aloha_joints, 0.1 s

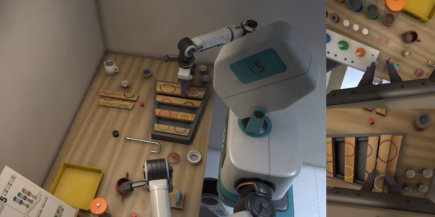R joints 129 86 -122 126 -84 94 40, 330 -372 75, 0 0 -100, -1 -100 0, 35. L joints 106 59 -85 129 -72 99 -77, 330 220 138, 0 0 -100, 52 -86 0, 41. Torso joints 291. Base. Camera 231 609 1159, 13 -62 -78, -98 -19 -1
[1.843, 1.024, -1.487, 2.256, -1.261, 1.723, -1.338, 0.32, 2.252, 1.496, -2.136, 2.202, -1.463, 1.635, 0.701, 0.27, 0.291, 0.000, 0.000, 0.000]

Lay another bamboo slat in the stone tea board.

[1.844, 1.024, -1.487, 2.256, -1.261, 1.723, -1.338, 0.32, 2.249, 1.497, -2.137, 2.203, -1.467, 1.632, 0.700, 0.20, 0.291, 0.000, 0.000, 0.000]
